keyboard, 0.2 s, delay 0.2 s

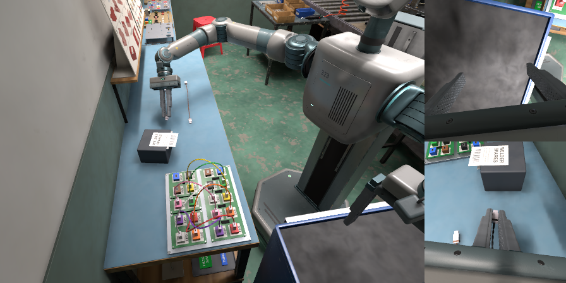R -207 644 834, 4 69 -72, -98 17 10, 13. L 308 446 171, 0 100 0, -47 0 88, 128. Base. Camera 1509, -1 70 72, 100 1 0

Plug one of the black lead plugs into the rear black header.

R> d17 r18 s27 i5 e4 l5 x13
